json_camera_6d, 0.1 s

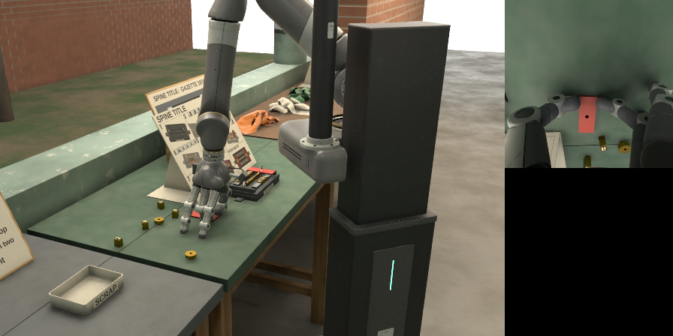R -111 140 1494, -3 95 32, -45 28 -85, 24, tips 0 -26 158, 30 108 170, 0 21 160, -30 104 171. Base. Camera 1462, 0 -94 -35
{"arm": {"position": [-0.111, 0.140, 1.494], "rotation": [0.894, 0.166, -0.416, -0.447, 0.278, -0.850], "gripper": 0.024, "thumb": [0.000, -0.026, 0.158], "index": [0.030, 0.108, 0.170], "middle": [0.000, 0.021, 0.160], "ring": [-0.030, 0.104, 0.171]}, "base": [0.000, 0.000, 0.000]}

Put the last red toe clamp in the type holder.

{"arm": {"position": [-0.099, 0.146, 1.487], "rotation": [0.902, 0.154, -0.404, -0.432, 0.296, -0.852], "gripper": 0.009, "thumb": [0.000, -0.023, 0.156], "index": [0.030, 0.103, 0.173], "middle": [0.000, 0.017, 0.158], "ring": [-0.030, 0.100, 0.173]}, "base": [0.000, 0.000, 0.000]}
